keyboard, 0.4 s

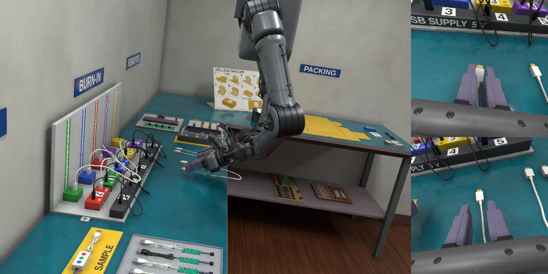R 61 565 1545, -87 50 4, 5 0 100, 27. L 19 569 1410, -84 50 22, 25 0 97, 15. Base. Camera 605, 4 30 95, 99 -14 0

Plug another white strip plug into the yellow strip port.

R> a44 f18 w2 L> x15
